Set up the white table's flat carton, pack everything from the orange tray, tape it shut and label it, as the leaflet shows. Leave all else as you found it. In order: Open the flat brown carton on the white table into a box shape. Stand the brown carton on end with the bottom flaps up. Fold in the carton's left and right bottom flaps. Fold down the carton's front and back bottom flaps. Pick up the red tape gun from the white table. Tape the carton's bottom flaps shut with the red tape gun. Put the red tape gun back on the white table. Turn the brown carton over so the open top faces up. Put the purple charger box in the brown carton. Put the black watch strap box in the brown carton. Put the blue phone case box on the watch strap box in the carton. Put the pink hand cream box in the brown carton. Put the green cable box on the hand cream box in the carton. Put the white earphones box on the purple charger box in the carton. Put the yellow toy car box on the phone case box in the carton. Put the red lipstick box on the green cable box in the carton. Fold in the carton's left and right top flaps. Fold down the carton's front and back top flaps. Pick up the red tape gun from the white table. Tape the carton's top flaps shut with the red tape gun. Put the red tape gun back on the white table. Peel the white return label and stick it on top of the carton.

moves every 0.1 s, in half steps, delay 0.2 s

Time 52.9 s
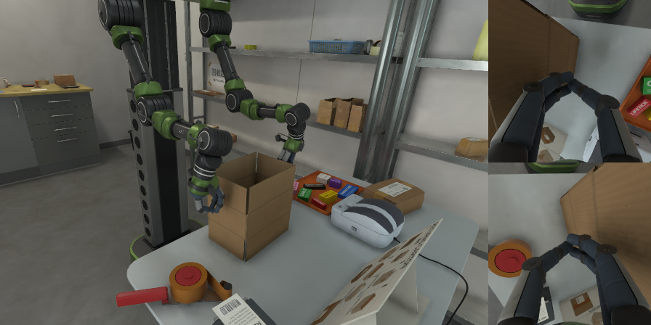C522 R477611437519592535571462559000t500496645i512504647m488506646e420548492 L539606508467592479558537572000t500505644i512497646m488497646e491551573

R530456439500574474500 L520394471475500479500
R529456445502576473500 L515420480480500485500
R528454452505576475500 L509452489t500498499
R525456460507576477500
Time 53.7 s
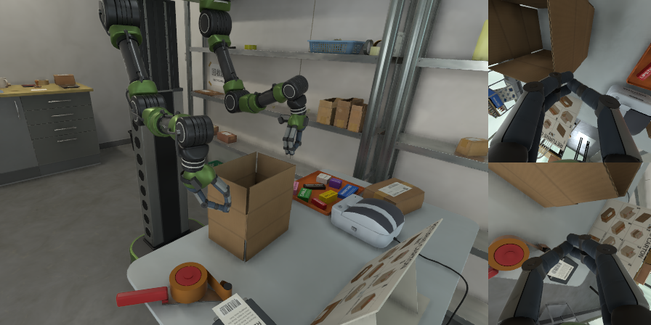C522 R488597419561580502579440489000t500496645i512504647m488506646e416546486 L544584501481591462564541565000t500505644i512497646m488497646e490552575

R512464488522576487500
R511466492525576488500
R508468499527574490500
R505470505529574492500
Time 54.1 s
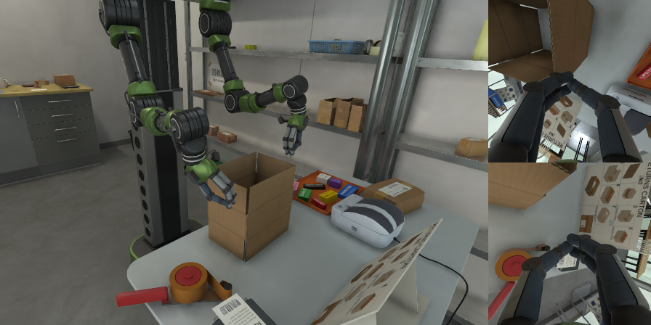C522 R490592416564576486564437457000t500496645i512504647m488506646e415547487 L544584501481591462564541565000t500505644i512497646m488497646e490552575

R504470512531574494500
R503472518536572497500
R501474524538570499500
R498476531540570500500
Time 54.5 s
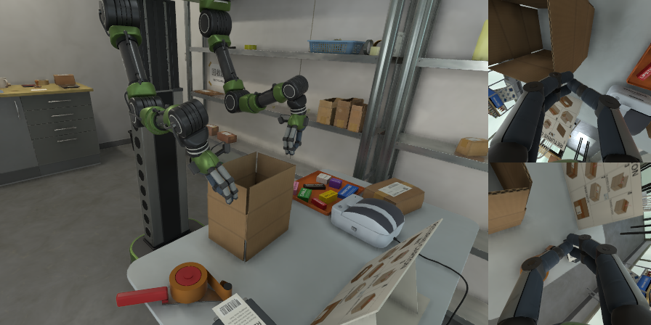C522 R491587417557577471534446423000t500496645i512504647m488506646e415548488 L544584501481591462564541565000t500505644i512497646m488497646e490552575

R497478539543568502500
R497480547545566504500
R496480555548564507500
R497480563550562509500
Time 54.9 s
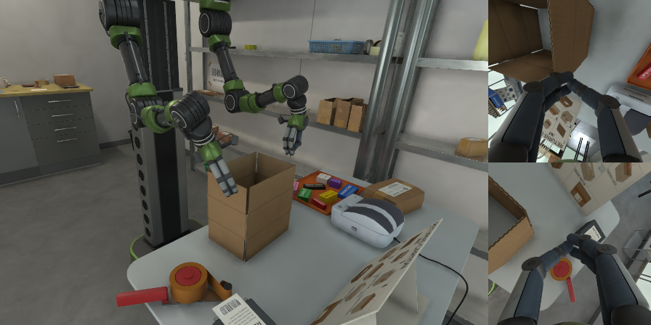C522 R491583422546584470501466406000t500496645i512504647m488506646e415549489 L544584501481591462564541565000t500505644i512497646m488497646e490552575

R496482573552560513500 Lt500498500
R496484585555558515500
R494486600557554516500
R494486612559552518500
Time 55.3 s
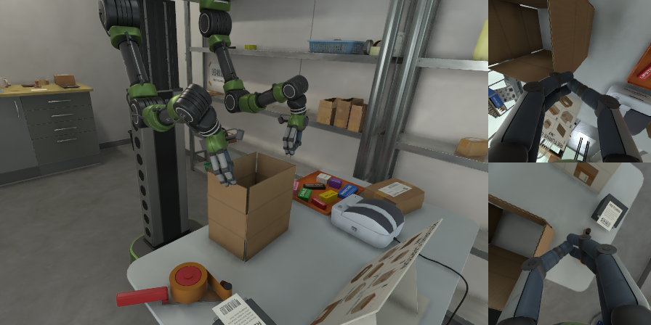C522 R490581432532593482471491405000t500496645i512504647m488506646e415550491 L544584501481591462564541565000t500505645i512497646m488497646e490552575

R495488622559548520500 Lt500499500
R495488620557544520500
R494492604547534518500
R496494575534524513500 Lm500501500
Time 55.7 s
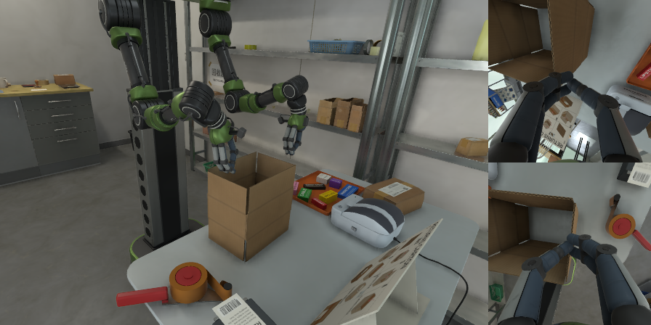C522 R489579451520598505446515417000t500496645i512504647m488506646e414552496 L544584501481591462564541565000t500505645i512497646m488497646e490552575

R496496545521514507500
hold
Lt500500499i500501499
hold
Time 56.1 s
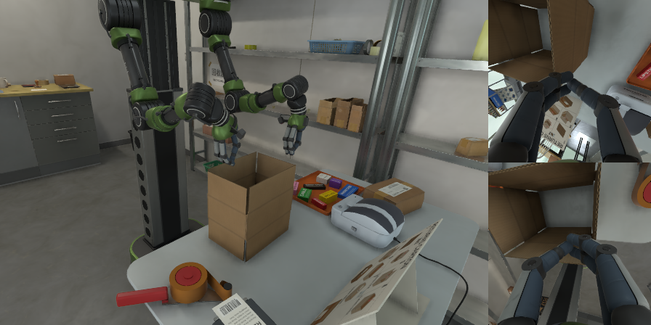C522 R489579460516597518436524427000t500496645i512504647m488506646e413554499 L544584501481591462564541565000t500505645i512497646m488496647e490552575

hold
Lt500497499i500502499m500502499
Lt500497500
Rt500497501i500502500m500503501 Lt500498500
Rt500474507i500518505m500520506
Rt500441504i500552504m500560502 Li500501500
Rt500417488i500582490m500583488
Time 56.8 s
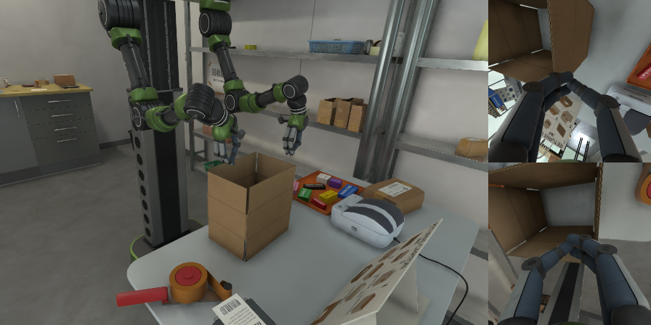C522 R489579461516597519436525427000t500495645i512506647m488507647e413554499 L544584501481591462564541565000t500505645i512497646m488497646e490552575

Rt500430479i500574480m500572479
Rt500456479i500548480m500546478 Lm500501499
Rt500478485i500524485m500521485
Ri500513491
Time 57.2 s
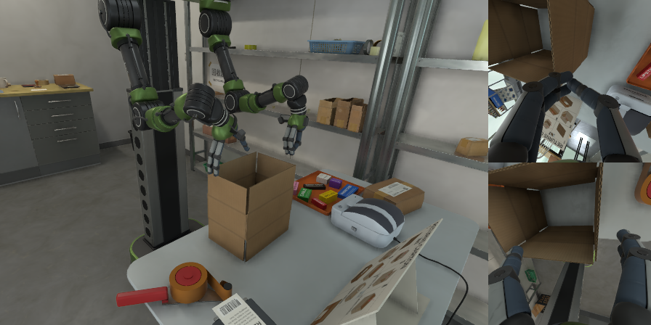C522 R489579461516597518436524427126t500407635i512590638m488593636e413554499 L544584501481591462564541565000t500505645i512496647m488497646e490552575

hold
hold
Rm500503498
Rt500501500i500499500m500501500
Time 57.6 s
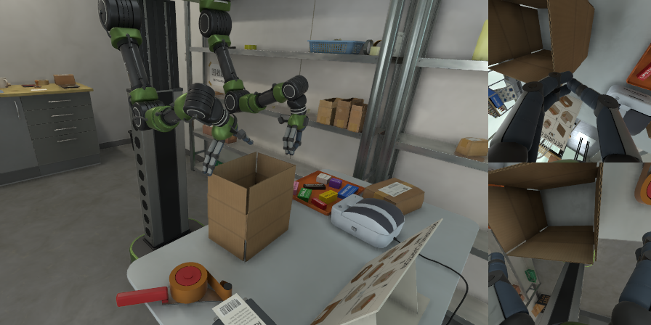C522 R489579461516597518436524427126t500397627i512602629m488599631e413554499 L544584501481591462564541565000t500505645i512496647m488496646e490552575

R499502504t500510507i500490506m500489507 L498502500
R501508504t500513509i500487508m500487508 L498506500
R501516506t500513509i500488508m500489507 L496512499
R503524506t500511508i500489507m500491506 L494518499
R503530508t500505504 L493522497
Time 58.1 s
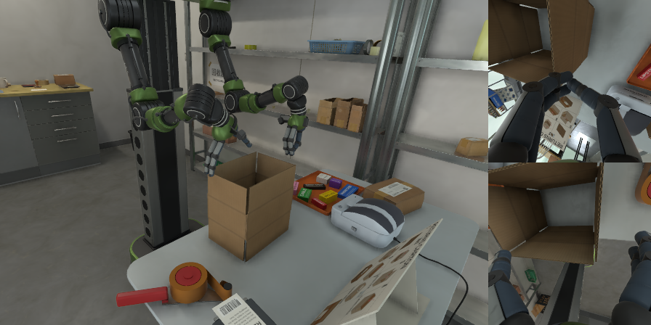C522 R489579461516597518436524427126t500407634i512592635m488591636e413554499 L544585501481591462564541565000t500505645i512496647m488496646e490552575

R503532508t500505503i500493504m500493504 L492524497
R503532508t500505502i500496502 L491526495
R503532508t500515507i500489505m500489505 L491526495
R503534508t500504502i500498501m500497502 L491526495
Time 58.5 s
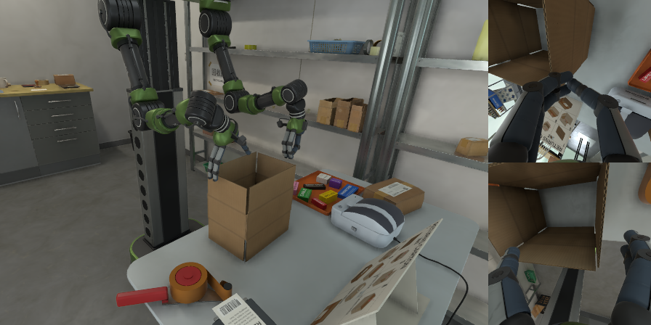C522 R490585462516597519436525427126t500417640i512582641m488582642e412555500 L543589500481591462564541565000t500505645i512496647m488496646e489553575

R503534508t500513505i500490504m500489504 L492526497
R510532513t500494498i500503499m500504499 L489524491
R517526522m500504498 L481522482
R529522536 L469518468
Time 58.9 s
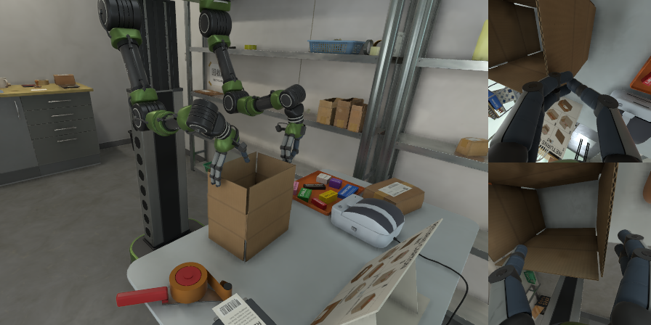C522 R491590463516597519436525427126t500427645i512576644m488575645e412555501 L542593500481591462564541565000t500505645i512496647m488496646e488553575

R539518549i500503499 L455514452
R544522556496500503500t500499499 L447520443
R547532558495500505500 L445532441
R542550553489500510500 L450544446
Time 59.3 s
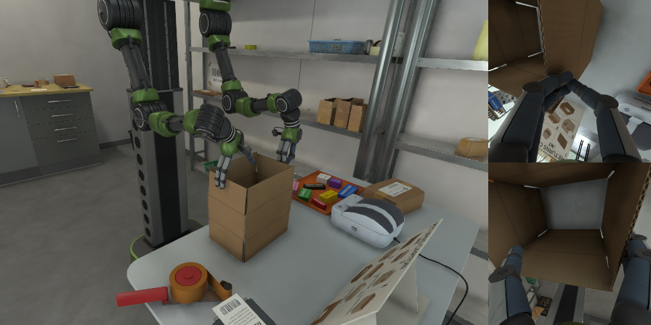C522 R495593468516597518436524427126t500418642i512583642m488581642e412556503 L538596494481591462564541565000t500505645i512497646m488496646e487553574

R537566547484500514500t500498499m500500501 L459550455
R530578538478500517500t500492494i500500498m500505496 L473542469
R522582529476500519500m500505496
R513576518480500517500 L498506498m500502500
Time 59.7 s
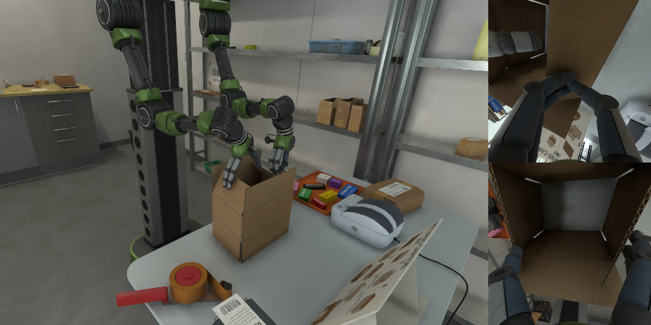C522 R502601476508599509434512426126t500416640i512589638m488587639e416556508 L530602486481591462564540565000t500505645i512499645m488496646e485551569

R506564511t500497498 L505490505t500499499
R499554504t500501501i500498501m500497501 L509476509
R496552503t500508505i500496503m500493504 L514468510
R494550501i500496503m500493504 L514468510
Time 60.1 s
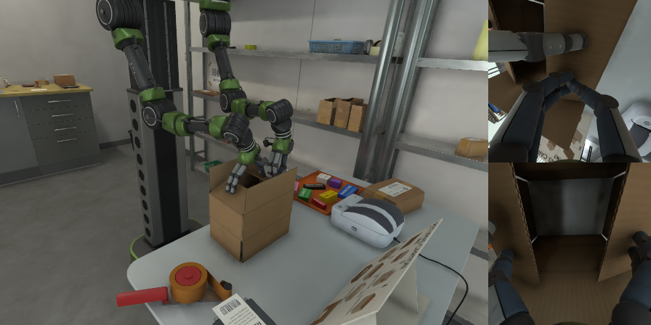C522 R504611478501600500434500425126t500408634i512591635m488591635e419555510 L530602485481591462564541565000t500505645i512497646m488497647e485551569

R494548501t500508505i500496503m500493504 L516468510
R494544501t500505503i500498501m500495503 L513468508500500502500
R494542501t500499500i500503499m500500501 L513468504498500502500
R494538501t500494496i500507496m500504498 L510468501499500504500
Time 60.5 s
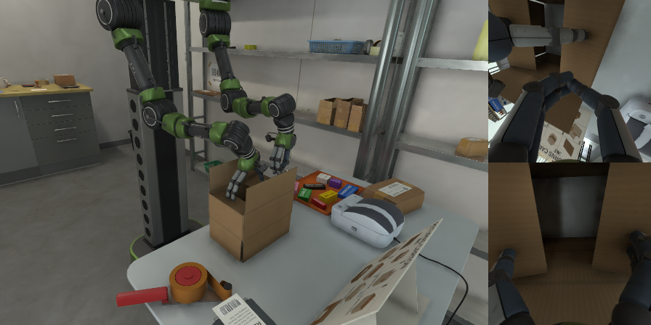C522 R504617478501600500434500425126t500410636i512588637m488591635e419555510 L533597487481591462564541565000t500505645i512497646m488497647e486551569

R496536501t500493495i500508495m500504497 L507470495497500507500t500498500
R496530501t500494496m500503498 L507470491497500510500
R496526501t500496497i500503498 L505472489496500513500
R496524503 L502472488496502513500t500499500
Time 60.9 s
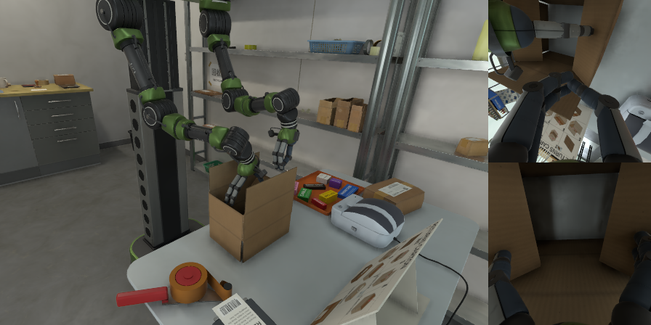C522 R504621478500600500434500425126t500403631i512595633m488596633e419555509 L534593486478589461563544565000t500505645i512497646m488497647e488550568

R496522503t500499499 L502472488496502513500m500501500
R496522503 L502474486496502513500
R496522501t500501500 L502474486496500513500
R496522501 L502474486496500513500i500500499m500501499
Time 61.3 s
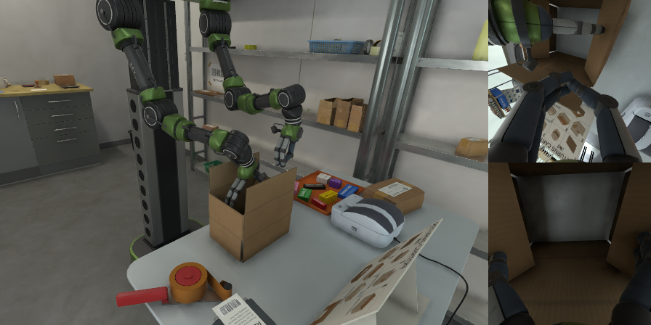C522 R504624478501600501434501425126t500401629i512596632m488597632e419555509 L534588484472587459560549563000t500505645i512497646m488496647e491547566

R496520501t500501500 L502474488496500513500i500500499
R496518501 L504474485496500513500
R496516501 L504476485495500511500i500501500
R496514501t500497498m500499500 L502482488497500508500t500499499i500502500
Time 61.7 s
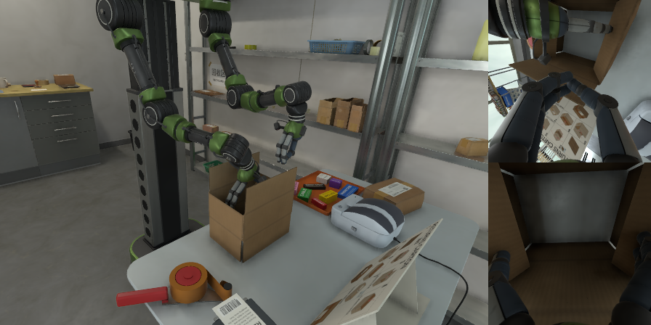C522 R504627478501600500434501425126t500405632i512596632m488597632e420555509 L535584482466584457556555562000t500505645i512496646m488496647e494544563

L501488492
Rt500496497
Rm500502499
Lm500502499
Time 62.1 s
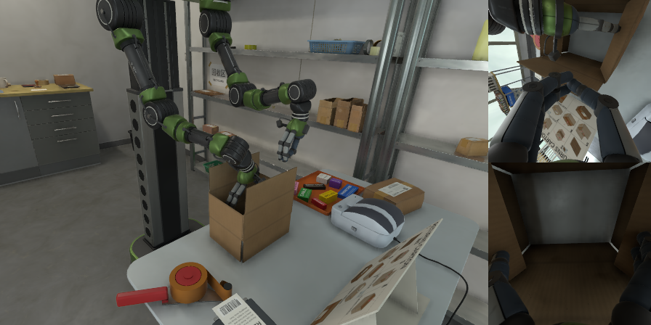C522 R504628478501600501434501425126t500403631i512596632m488594633e420555509 L535582480463582456554557561000t500505645i512497646m488496647e496542562

Rm500503498 Lt500498499
Rm500503498
R496504501t500496497i500502499m500505497 L498498498
R496506501m500506496 L499496492498500502500t500498500
R496508501t500496497 L502494484
R498506500m500505496 L503494477
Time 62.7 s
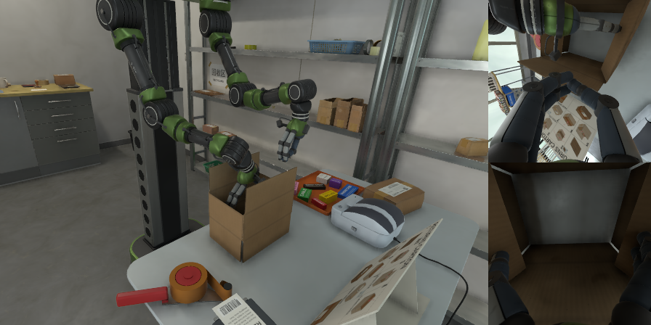C522 R504628478501600501434501425126t500403631i512597632m488595633e420555509 L535582480463582456554558561000t500505645i512497646m488496646e496542562

R498506500m500505496 L505496475500502502500t500499500i500501500m500501500
R498506500 L504498473
R498506500 L504500471
R498506500t500499499 L504500469t500500499i500500499m500501500
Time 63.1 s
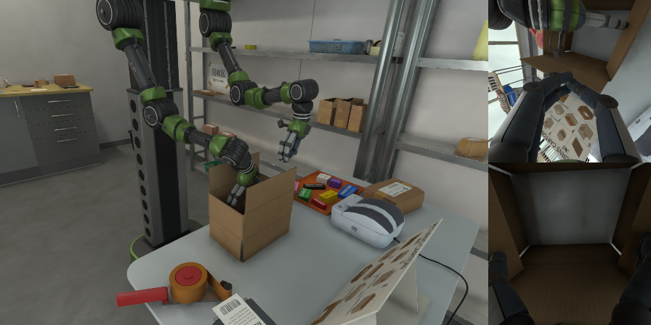C522 R504629478501600501434501425126t500400629i512598631m488598632e420555509 L536582477462581456553559561000t500505645i512496647m488496647e497540560

R498508500m500502498 L504500469t500500499
Rt500503502i500498501m500498501 L504500471m500501499
R496506501t500506505i500495504m500495504 L504500471t500498500i500502500m500502499
R496506503t500508505i500494504m500494504 L504502471t500497500i500502500
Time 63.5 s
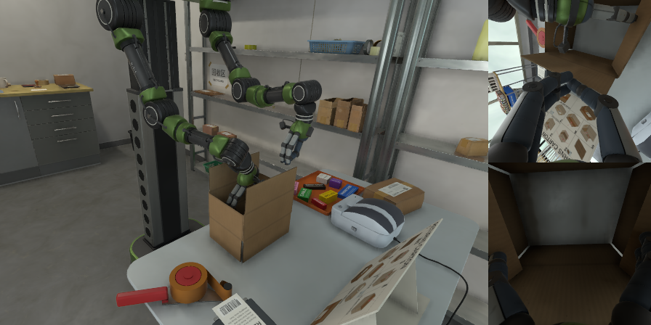C522 R504630478501600501434501425126t500400629i512598631m488599631e420554509 L537582472461581456554559561000t500505645i512496646m488496647e499536556

Rt500505504i500496503m500496503 L506500471m500502499
R498506502t500501500i500499500m500499500 L506500471t500499500i500501500m500501500
Rt500497498i500502498m500503498 L506500471t500501500i500500499m500500499
R498504500i500503498 L504500471
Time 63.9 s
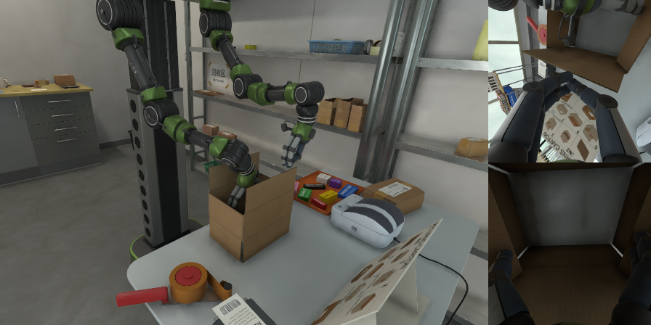C522 R504631478501600500434501425126t500408634i512593635m488592635e420554509 L538582467461581456554559561000t500504645i512496647m488496647e501531552

Rt500497498 L502500473t500500499
R498492500t500495497i500504498m500505497 L501500482t500498499i500502499m500502499
R498476500t500493495i500505497m500507495 L500500488t500497499m500503499
R498454500t500491494i500506496m500509494 Li500503499
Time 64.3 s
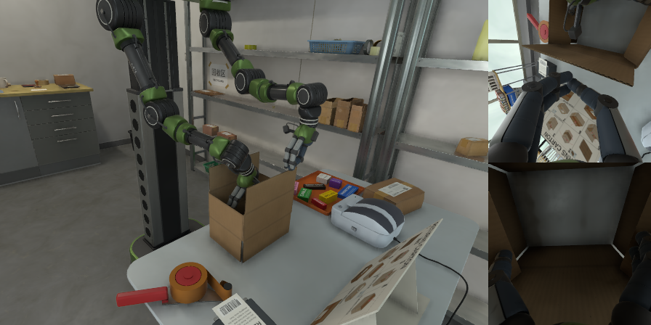C522 R504631478500600500434501425126t500406633i512596633m488593635e420554509 L539583461461581456554559561000t500505645i512496646m488496646e503524547

R498434502t500504502i500494502m500495502
R498418502t500509506i500489507m500489507 Li500502500
R498410502t500509505i500488507 Lt500499500m500502500
R498410502t500507505i500489508m500494505
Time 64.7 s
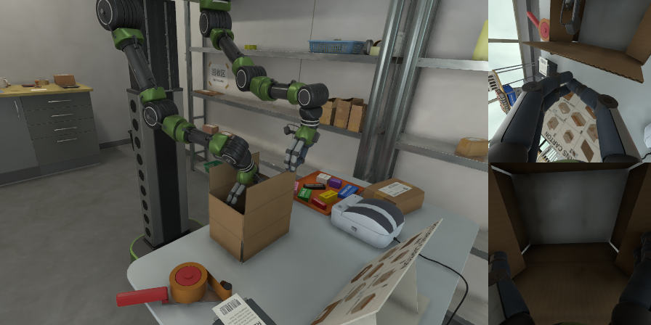C522 R504626478501600500434501425126t500401631i512599631m488596633e419555509 L539583460461581456554559561000t500504645i512496646m488496646e503523546

R498412502t500507504i500493504m500495503 Li500501500m500501500
R498414502i500495504m500495503 Lt500499500
R498414500t500503502i500497501m500496502 Lt500500499
R498414500t500514506i500488505m500487505 Lt500500499
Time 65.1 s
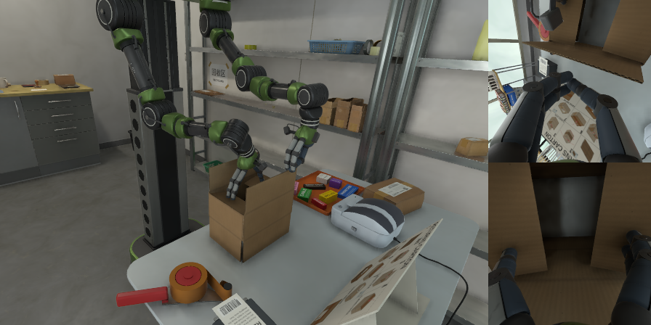C522 R504611478501600500434501425126t500414639i512584640m488584641e418556510 L539583460461581456554559561000t500505645i512496647m488496647e503523546

R498414500t500502502i500498502m500499501
R498414502t500508503i500493503m500493503 Lt500498500i500501499m500501499
R498414502t500497499i500502500m500503499 Lm500502499
R495418505498500500500t500497499i500502499m500504499 Li500501499m500501499
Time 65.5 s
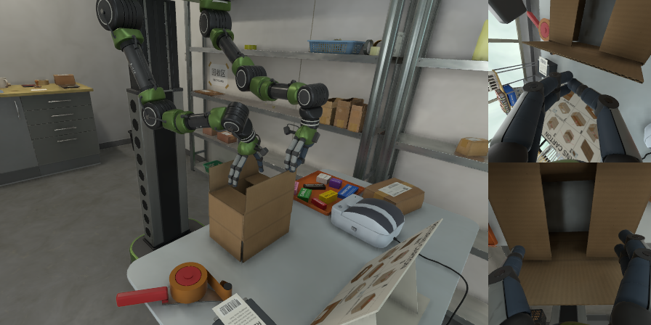C522 R504597478501600500434501425126t500421643i512579644m488577644e419555509 L539583460461581456554559561000t500505645i512496647m488496647e503523546

R486430512496500499500t500495498i500504498m500505498
R467452527493502495500 Lt500499500i500501500
R448474544490506489500m500501499
R433490554488508486500
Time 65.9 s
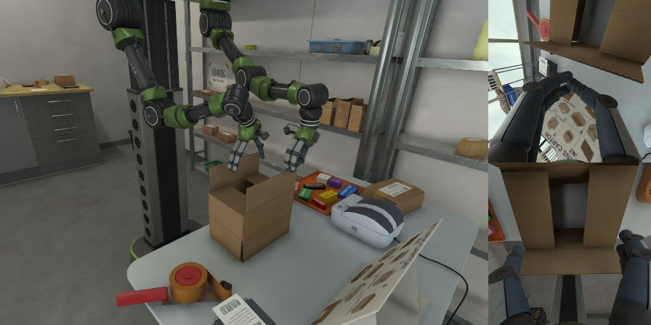C522 R503586478501600499434500425126t500419642i512580643m488580644e420555509 L539583460461581456554559561000t500505646i512496647m488496647e503523546

R426498559486508484500 Lt500500499m500501500
R426500559486508484500
R431502556486506486500
R444502546488506490500 Lt500499499i500501499m500502499
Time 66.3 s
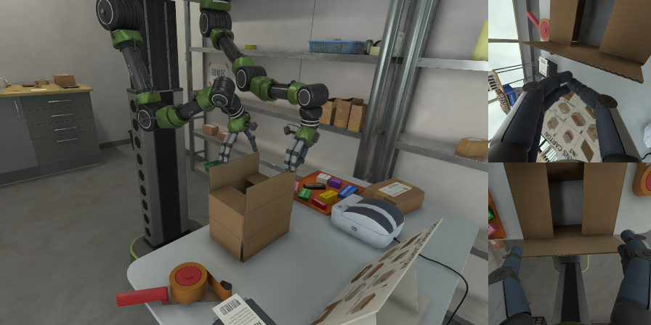C522 R493583486509599492431500428126t500418641i512581642m488581643e405562519 L539583460461581456554559561000t500505645i512496647m488496647e503523546

R460502532491504493500 Lt500498499
R476500517 Li500502499
Lt500497499m500502499
hold
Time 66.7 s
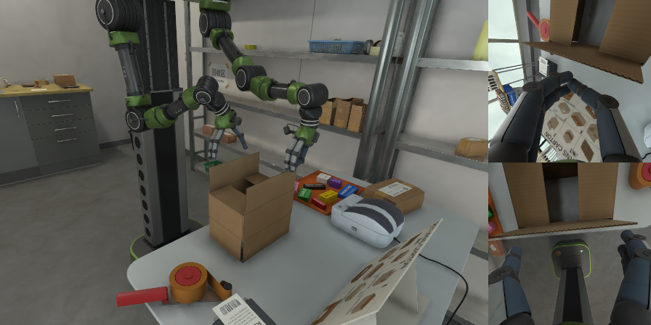C522 R485584493514598485429500430126t500418641i512581642m488581643e394564526 L539583460461581456554559561000t500505645i512496646m488496647e503523546

hold
hold
Lt500498499
hold
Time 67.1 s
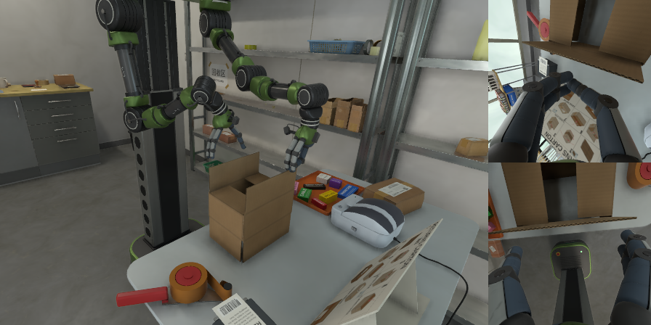C522 R484584493514598485429500430126t500418641i512581642m488581643e394564526 L539583460461581456554559561000t500504645i512496647m488496646e503523546

R500502502 L496500503
R503510504500502500500 L496508499
R507524505500504500500 L493524495500504500500
R513542506500508500500 L488542490500508500500
R522550501500510498500 L483552492498510500500
R535546487 L471548506
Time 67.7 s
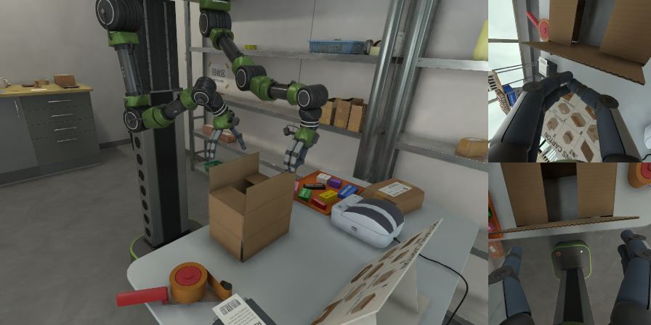C522 R485586494514598485428500431126t500418641i512581642m488581643e393564526 L539585459460581457554559560000t500505645i512496647m488496646e503521545

R545536473 L457536526500506500500
R553526460500500500500 L446526544
R554524452500498500500 L441522557
R553532448500496500500 L438532561
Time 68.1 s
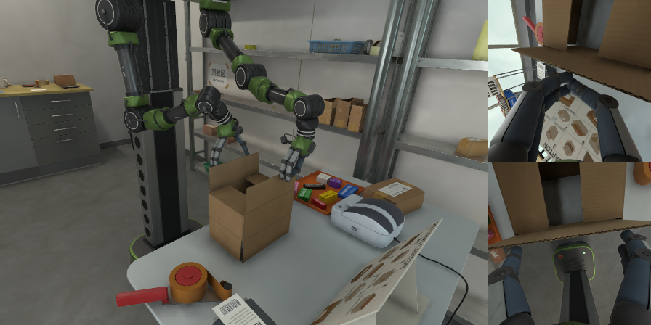C522 R490593491514598485425500433126t500418641i512581642m488581643e397564525 L534592460458581458557559558000t500505645i512496647m488496646e500527547

R550544451500494500500 L440546559500500500500
R544560455500492500500i500498501 L447560552
R535568465500490498500 L456568543
R525570474500490498500i500497502 L468570531
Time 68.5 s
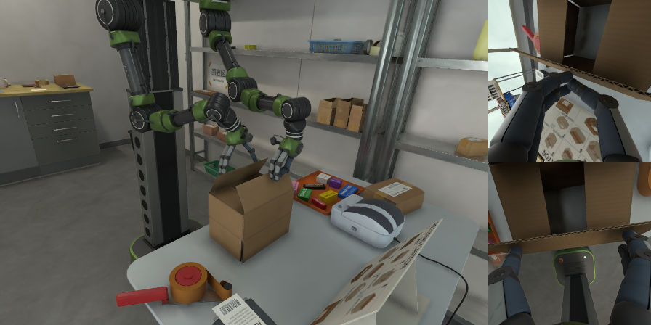C522 R499598484514598485427500432126t500418641i512583641m488581643e404562520 L526597469459581458557559557000t500505645i512496646m488496646e492540557

R516560484 L477562521
R507542493498494500500 L486542512t500497499i500504499m500504499
Ri500496502 L491524507t500497499
Lt500497499i500504498m500504498
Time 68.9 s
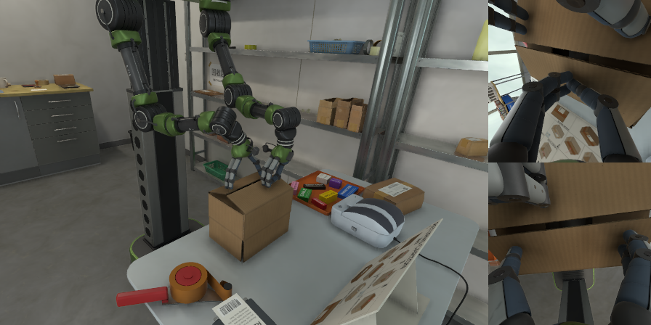C522 R503608480515598486430501429126t500418641i512582642m488582642e407561518 L521607473459581458557559557000t500503644i512496647m488496647e490544561

R500506500i500499500 Lt500498499
Ri500501499m500498501 Lm500504498
Ri500502499 Lt500496499i500506498m500506498
Lt500494498i500507497m500507497
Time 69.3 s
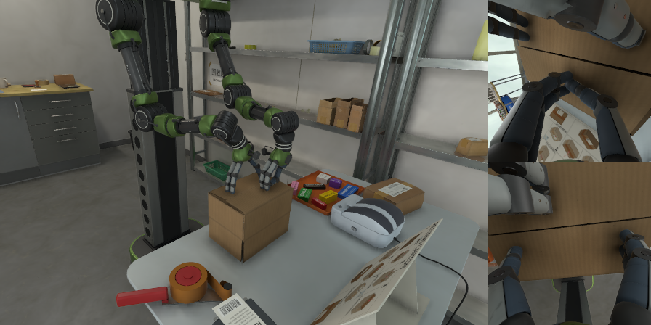C522 R503609479515598485430500428126t500418641i512579643m488582642e407561518 L521608473459581458557559557000t500502644i512496647m488496647e489545561

Rt500500501m500497502
Lt500498499i500504498m500504498
Lt500502501i500501500m500501500
Rm500497502
Rm500496501 Lt500501500i500503499m500503499
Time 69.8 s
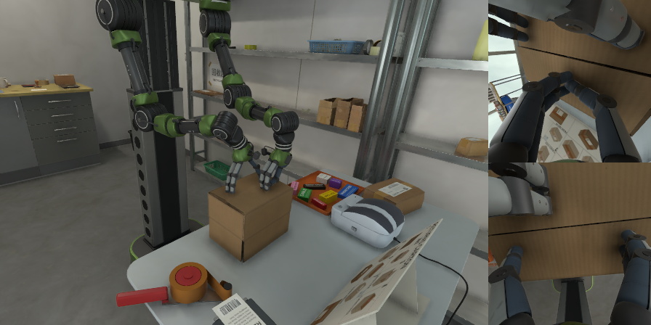C522 R503609479515598485430500428126t500418642i512581642m488582642e408561517 L521608473459581458557559557000t500502644i512496647m488496647e489545561

Rt500500499 Lt500496498i500506497m500506497
Li500507497m500507497
Lt500493496i500508496m500508496
Rm500496502 Lt500498499i500504498m500505498
Li500505498
